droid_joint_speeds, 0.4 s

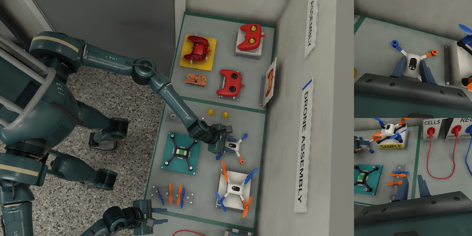R joints 77 71 -83 120 54 -53 -136, 517 -265 105, 67 17 -72, 26 -96 1, 25. L joints 75 4 -86 44 -141 49 57, 740 56 20, 73 0 -69, -1 -100 0, 37. Torso joints 319. Base. Camera 576 -263 1253, -6 31 -95, 98 18 -1

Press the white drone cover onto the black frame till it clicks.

[0.00, 0.00, 0.00, 0.00, 0.00, 0.00, 0.00, 0.77, 0.04, 0.04, 0.01, 0.08, 0.01, 0.06, 0.01, 0.79, 0.000, 0.000, 0.000, 0.000]
